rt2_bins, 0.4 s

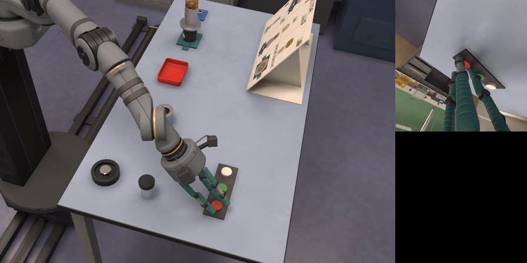R 818 -343 893, 62 -5 -78, -78 6 -62, 37. Camera 875 -981 1904, -13 64 -75, 96 27 6

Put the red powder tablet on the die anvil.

0 111 129 159 127 128 148 188
